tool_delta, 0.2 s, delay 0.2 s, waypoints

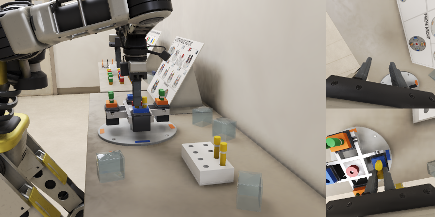R -77 243 921, 0 100 0, 20 0 -98, 15. L -151 196 1289, 0 100 0, 91 0 -40, 46. Base. Camera 367, 0 28 96, 100 0 0

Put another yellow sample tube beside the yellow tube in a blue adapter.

R500500500500500502514 L500500500500500500500 B500500500
